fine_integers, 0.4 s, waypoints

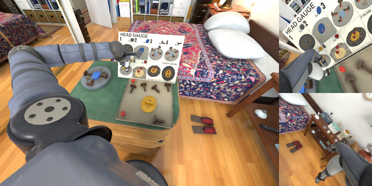R 539 -211 294, 0 0 -100, 80 -60 0, 96, tips 15 -12 123, 21 106 124, 4 106 125, -13 107 122, -28 104 102. L 493 470 106, 0 0 -100, -85 -53 0, 1, tips 16 -34 123, 16 -57 123, 6 -43 71, -10 -40 64, -21 -39 58. Base. Camera 109 50 552, 49 41 -77, 64 -77 0
53938,-21132,29404,-28121,-13989,76,9600,1494,-1204,12306,2111,10565,12424,395,10633,12532,-1255,10669,12163,-2816,10436,10223,49316,46954,10650,27507,-15155,34,115,1590,-3405,12261,1636,-5704,12314,646,-4336,7139,-980,-4026,6377,-2130,-3936,5783,0,0,0

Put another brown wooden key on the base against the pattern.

53942,-21151,29393,-28111,-13986,75,9600,1492,-1200,12307,2112,10562,12425,393,10631,12533,-1256,10666,12164,-2816,10434,10224,57850,32709,10710,27869,-14460,23,980,1487,-2898,12482,1543,-6507,12556,607,-4345,7401,-962,-4042,6611,-2100,-3936,5992,-5,2,-3
